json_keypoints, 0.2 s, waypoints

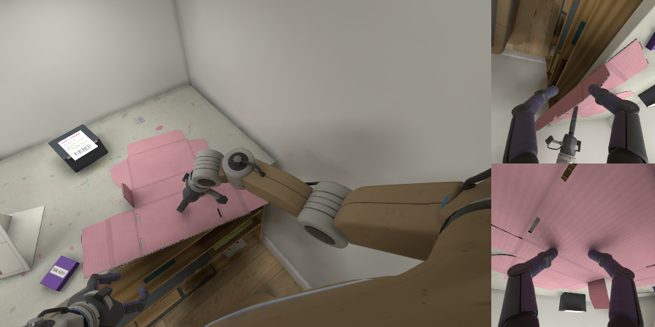R 486 -51 19, 37 24 -90, -60 80 -3, 48, tips 0 -33 146, 0 32 146. L 304 141 68, 46 -26 -85, 75 63 21, 48, tips 0 33 146, 0 -32 146. Base. Head -27 52. Camera 79 -34 655, 55 -28 -79, -46 -89 0
{"right": {"points": [441.5, -80.3, 127.3, 505.8, -78.7, 20.5, 465.2, -24.3, 18.4], "thumb": [0.0, -32.7, 146.3], "index": [0.0, 31.8, 146.0]}, "left": {"points": [248.9, 172.0, 169.9, 329.4, 162.6, 75.1, 279.0, 120.0, 60.6], "thumb": [0.0, 32.6, 145.9], "index": [0.0, -31.6, 146.4]}, "base": [0.0, 0.0, 0.000], "head": [-0.474, 0.905]}

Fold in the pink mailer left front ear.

{"right": {"points": [439.0, -79.0, 114.4, 506.3, -85.4, 7.6, 459.4, -21.9, 3.6], "thumb": [0.0, -32.5, 145.7], "index": [0.0, 43.7, 150.0]}, "left": {"points": [274.5, 170.9, 143.6, 357.2, 168.2, 50.3, 309.8, 123.0, 34.1], "thumb": [0.0, 32.5, 145.9], "index": [0.0, -31.0, 146.5]}, "base": [-0.4, 0.1, 0.000]}
